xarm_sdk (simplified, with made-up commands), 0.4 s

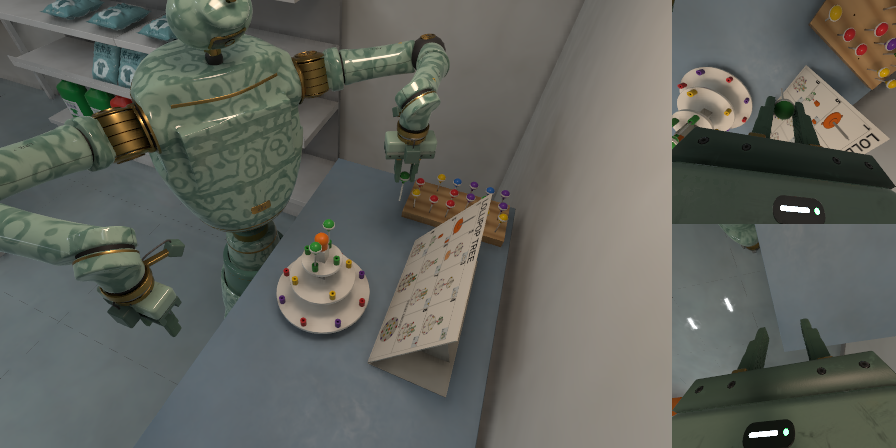R 428 -328 282, -1 1 -100, 84 54 0, 45. L 391 293 291, -1 3 -100, 57 82 2, 26. Base. Camera 856 -257 892, -54 39 -74, 58 81 1
right.set_servo_cartesian([428.3, -327.8, 282.2, 179.9, -0.9, 123.0])
right.set_gripper_position(352)
left.set_servo_cartesian([390.8, 293.0, 291.4, 178.7, -1.4, 145.0])
left.set_gripper_position(198)
base.move(0.0, 0.0, 0.0)

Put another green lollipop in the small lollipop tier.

right.set_servo_cartesian([428.2, -327.9, 282.2, 179.8, -0.9, 123.0])
left.set_servo_cartesian([409.5, 215.5, 335.0, 178.8, -1.9, 162.0])
left.set_gripper_position(178)
